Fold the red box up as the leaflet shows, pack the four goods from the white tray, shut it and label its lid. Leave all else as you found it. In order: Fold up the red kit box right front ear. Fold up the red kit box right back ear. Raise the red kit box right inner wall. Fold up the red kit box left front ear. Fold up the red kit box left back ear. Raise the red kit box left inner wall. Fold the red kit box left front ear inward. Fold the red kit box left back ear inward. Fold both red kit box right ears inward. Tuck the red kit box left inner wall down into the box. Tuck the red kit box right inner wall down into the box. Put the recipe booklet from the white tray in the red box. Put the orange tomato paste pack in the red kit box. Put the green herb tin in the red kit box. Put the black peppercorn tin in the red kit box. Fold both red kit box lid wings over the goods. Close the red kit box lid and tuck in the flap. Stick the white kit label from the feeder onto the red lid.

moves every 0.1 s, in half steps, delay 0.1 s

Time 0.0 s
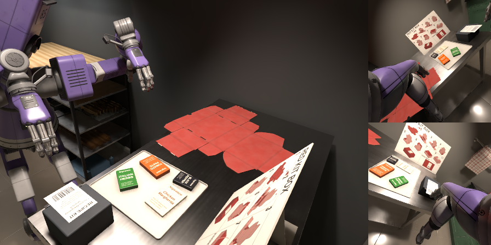C530 R408604390500600500565500424096t515488623i521606624m504606625r487607622e339561355 L459591475500600500435500576096t515512623i521394624m504394625r487393622e437592549

hold
R500494500e503506497 L500496500
R500482500e510510495 L500484500e514500490
R500468500e515506494 L499468502e523492482
R500454500498500499500e513494498 L500454500e523476482
R499444502e513488500 L500444500500500500500e523464480
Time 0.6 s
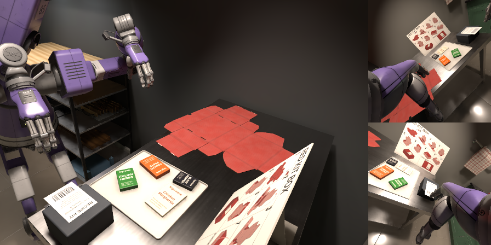C530 R408597390500600500565499424096t515488623i521606624m504606625r487607622e341561355 L459585475500600500435500576096t515512623i521394624m504394625r487393622e440590546

R499446502e510484501 L497446501e521464482
R500446500e508478503 L499444502499500497500e515460486
R500454500e505474504 L500454500e506460494
R500456500e503474505 L500454500e503458497
R500458500e501476503 L500460500e504462495
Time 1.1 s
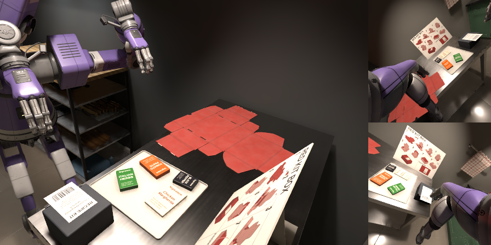C530 R408584391500600499565499424096t515488623i521606624m504606625r487607622e343555355 L459571475501600499435501576096t515512623i521394624m504394625r487393622e444580543

R500460500e503478505 L500460500e503462497
R500460500e503478505 L500460500e501462496
R500462500e502480507 L500460500e501458498
R500470500e500486506 L501468498e497464501
R503484499502500501500e503502505 L501482496501500503500e500476500
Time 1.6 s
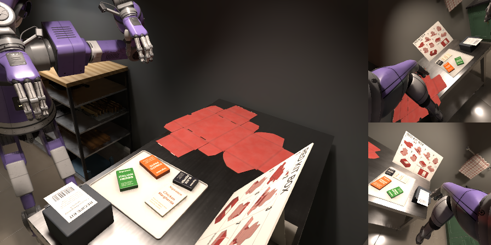C530 R408574391500600499565499424096t515488623i521606624m504606625r487607622e343550357 L459562475501600499435501576096t515512623i521394624m504394625r487393622e444570543

R501500498e506516502 Le501494496
Re504518499
L502500501
L499498502
R500498500
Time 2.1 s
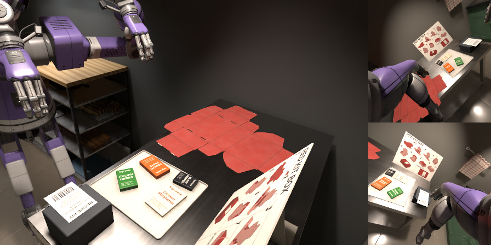C530 R408575391500600500565500424096t515488623i521606624m504606625r487607622e344553357 L459561475500600500435500576096t515512623i521394624m504394625r487393622e444569542

Rm500499500
Ri498500500m500488501r500494501
Ri496500500m500457488r500467498
Ri495500500m502442464r502439474
Rm502458455r502446453
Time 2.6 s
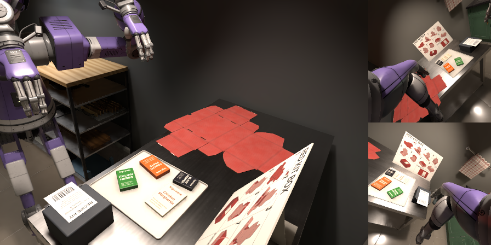C530 R408574390500600500565500424081t515488623i517606624m504561611r485568617e344553357 L459561475500600500435500576096t515512623i521394624m504394625r487393622e444569542

Ri498500500m502482467r505472451
Rr501493474
Rm500498493
Rr500500495
Rm500500497r500501496
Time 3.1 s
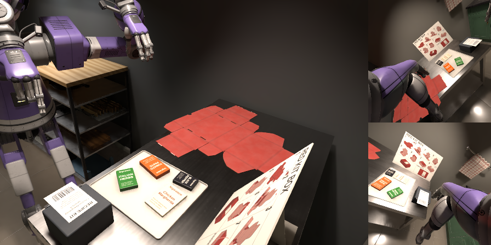C530 R408574390500600500565500424072t515488623i515606624m506543576r490539569e344553357 L459561475500600500435500576096t515512623i521394624m504394625r487393622e444569542

Li498500500m500512501r500507501
Li496500500m500543488r500533498
Li495500500m501558464r502561474
Lm502542455r502554453
Li498500500m502518467r504528451
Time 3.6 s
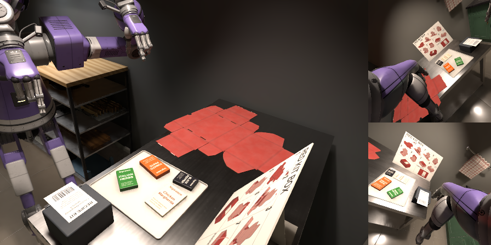C530 R408574390500600500565500424072t515488623i515606624m506544575r490540566e344553357 L459561475500600500435500576073t515512623i516396624m505452592r489454596e444569542

Lm501504486r501507474
Lm500502493
Lm500501495r500500495
Lr500499496
L503502499
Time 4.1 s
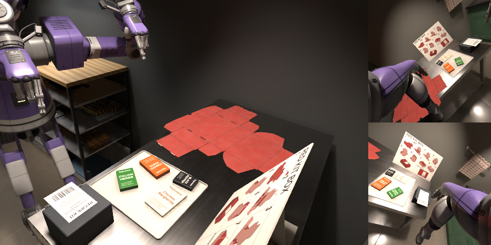C530 R408574390500600500565500424072t515488623i515606624m506544575r490540566e344553357 L459561475500600500435500576072t515512623i515394624m506457574r490460567e444569542

L503504497499502502500
L506506494499504502500
L508506490499506504500e504506495
L511510487496506505500e505512491
L514512484496508507500e504512493
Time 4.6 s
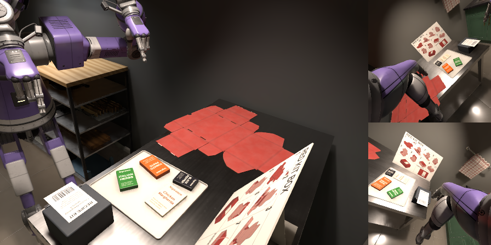C530 R408574390500600500565500424072t515488623i515606624m506544575r490540566e344552357 L461563473497600498438499578072t515512623i515394624m506457574r490460566e445571541

L515516480496510507500e504514493
L516518476493512508500e506516489
L520522473493514508500e506520487
L521526469493514508500e511524480
L521526463493516508500e511522480
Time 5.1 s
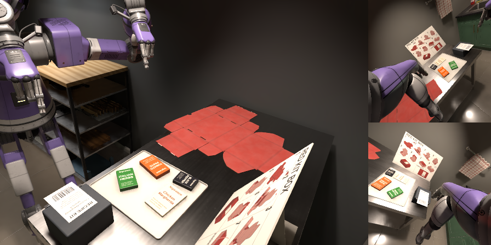C530 R408574390500600500565500424072t515488623i515606624m506544575r490540566e344552357 L465568467489599495447499585072t515512623i515394624m506457574r490460566e447575538

L520530458491516508500e512522477
L521530454491518508500e512522477
L521536448491518508500e514524471
L519534443492520506500e514520469
L517538440492520506500e516520465
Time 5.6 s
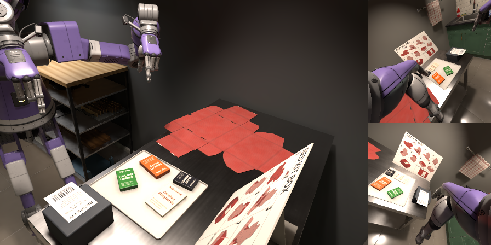C530 R408574390500600500565500424072t515488623i515606624m506544575r490540566e344552357 L470576454481598490461502592072t515512623i515394624m506457574r490460566e450579532

L515540435492520504500e516518463
L514540433493520502500e517516461
L510540430494520500500e518512458
L509542429494520498500e518508458
L508540431495520496500e518502459
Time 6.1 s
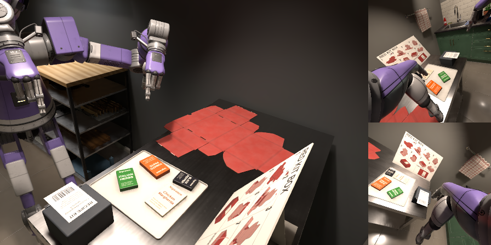C530 R408574390500600500565500424072t515488623i515606624m506544575r490540566e344553357 L473586437477597489479506598072t515512623i515394624m506457574r490460566e455582521

L505540432497518495500e518498459
L505540434498518493500e516494459
L504538438499516491500e514490463
L504536444501516492500e513486466
L504536449501514490500e513486466
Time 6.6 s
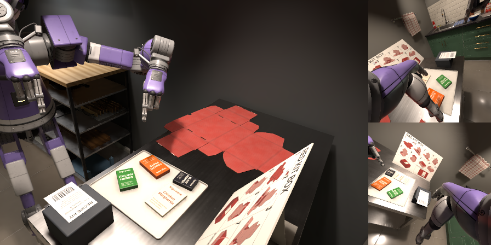C530 R408574390500600500565500424072t515488623i515606624m506544575r490540566e344553357 L474596421481598493495507600072t515512623i515394624m506457574r490460566e459580511

L507532452502514488500e511486468
L507530458502512486500e509482472
L507528465502510486500e508482475
L509526472504510489500e508482477
L510522476504508489500e507484479
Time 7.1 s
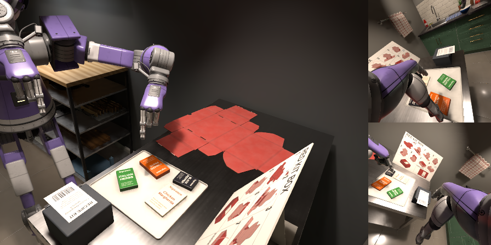C530 R408574390500600500565500424072t515488623i515606624m506544575r490540566e344552357 L477604411491600497507504600072t515512623i515394624m506457574r490460566e462576503

L511516480504508489500e506484483
L509514484501506490500e504486487
L508512488503504492500e503488491
L505508491502502494500e503490492
L504506495501502496500e502494494
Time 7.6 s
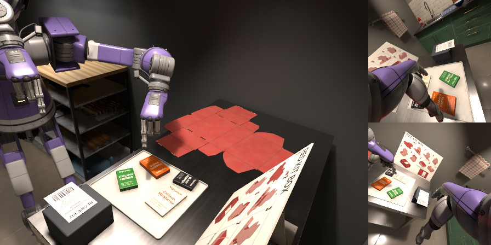C530 R408574390500600500565500424072t515488623i515606624m506544575r490540566e344553357 L479607407499600500511500599072t515512623i515394624m506457574r490460566e463573499

hold
hold
hold
R507530511499484497500t500504501i500496501e485502493
R512560521497468497500t500510502i500491502e472500489
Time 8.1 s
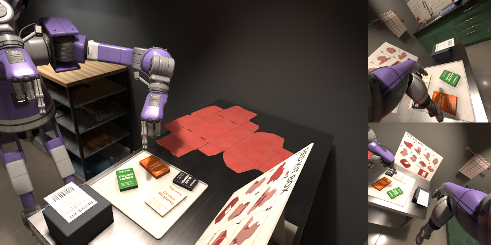C530 R409576391501600500567499426070t515489623i515604624m506544575r490540566e343553357 L480608407499600500512500599072t515512623i515394624m506457574r490460566e463573499

R515578526497460495500t500511501i500489501e467512485
R515578526497460495500t500511500i500487496e475530487
R515578524499460496500t500510495i500489492e482550490
R517576525499460496500t500510489i500488485
R515578524499460496500t501512483i501489486e483570494
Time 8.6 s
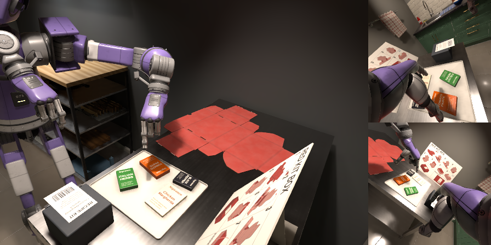C530 R413596397504600498589496454041t515508620i515583617m506544575r490540566e338561354 L480608407499600500512500599072t515512623i515394624m506457574r490460566e463573499

R515578526497460495500t501509486i501490491
R513576525497462495500t500508492i500497497
R514570521497464495500t499504498i500497500
R508544513499476496500t500503500i500499500
R504522508501488498500t500504499i501495498m500500498r500500499
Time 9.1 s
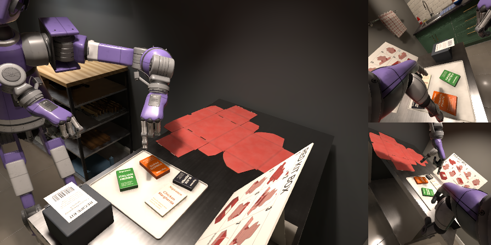C530 R416613403508600498598492483025t516519607i516574608m506544575r490540566e334574354 L480608407499600500512500599072t515512623i515394624m506457574r490460566e463573499

R501506503t500501500i500499500m500500499r500499500
Rt500502499i500497499r500500499
Rt501507498i501493498m500500497r500500497
Rt501500500i500501500m500500501r500501500
Rt500498501
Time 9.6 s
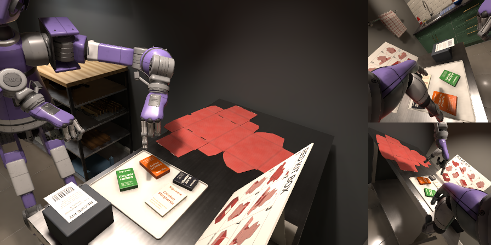C530 R416614403508600499598492484016t517525605i517568606m506544572r490540564e334575354 L480608407499600500512500599072t515512623i515394624m506457574r490460566e463572499

Rr500500502 B501502502
B503507506
B506512511
B508518515
B510522520
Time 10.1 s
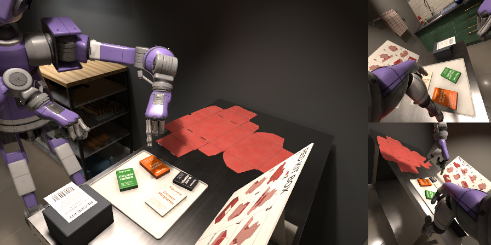C530 R422614406508600499599491487022t516521606i517572607m506544574r490540566e342575355 L486608412500600500509500600072t515512623i515394624m506457574r490460566e467572504

B512526523
L502500501 B514530527
B515534529
B516536532
B516538534
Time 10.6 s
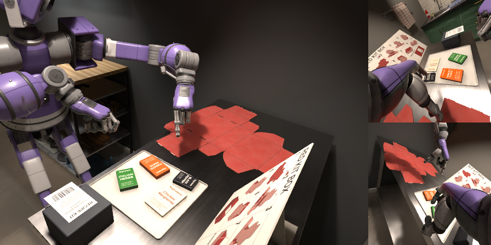C530 R445614420508600500600492496022t516521606i517572607m506544574r490540566e369575361 L507608431499600500500500600072t515512623i515394624m506457574r490460566e479573521

B517539535
B518541536
B518540535
B517540535
B516538534
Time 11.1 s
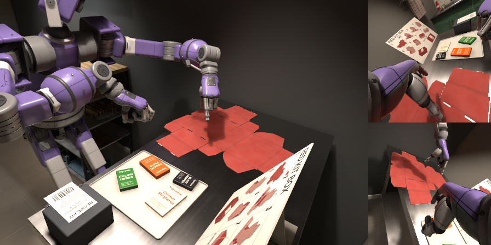C530 R471614440508600501599492509022t516521606i517572607m506544574r490540566e404575373 L532608459499600500487500599072t515512623i515394624m506457574r490460566e493573545

L498500499501500498500 B516536533
L500500500 B515533529
B514530527
B511526523
B509522520
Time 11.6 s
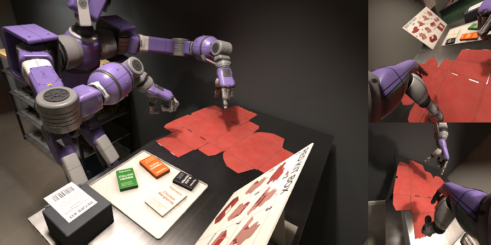C530 R491614460508600501598492519022t516521606i517572607m506544574r490540566e430575385 L550608485500600500477500597072t515512623i515394624m506457574r490460566e501573566

B508517515
B506512511
L499500497 B503506506
hold
hold
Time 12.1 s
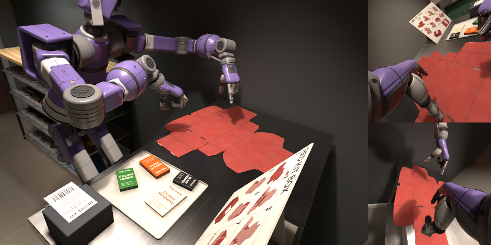C530 R497614467508600502597492522022t516521606i517572607m506544574r490540566e439575390 L554608493500600500474500596072t515512623i515394624m506457574r490460566e504573573

hold
hold
hold
hold
hold
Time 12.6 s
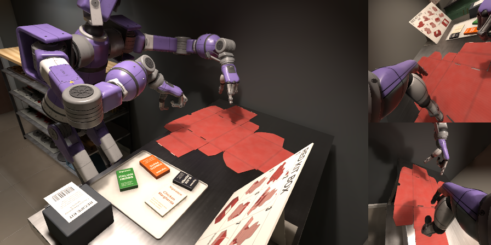C530 R497614466508600502597492522022t516521606i517572607m506544574r490540566e439575390 L554608493500600500474500597072t515512623i515394624m506457574r490460566e504572573

R502532501 L502538501
R503566503 L503576503
R503586505 L505600504
R503584503 L505596504
R501582503e487544506 L501594503
